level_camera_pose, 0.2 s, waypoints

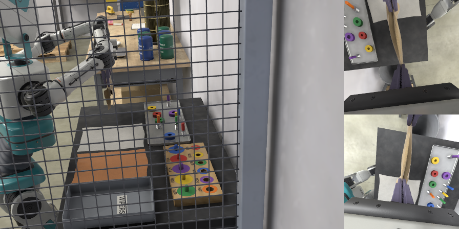R -344 706 2027, 4 100 0, 99 -4 11, 3. L -363 705 2214, 4 100 0, -99 4 -11, 2. Base. Camera 1756, -2 40 92, 100 5 0
R414676757504600500599496511003 L409676804504600500401504489002 B500500500

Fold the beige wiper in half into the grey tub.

R414675756514599501598486510005 L409675804514599501402514489000
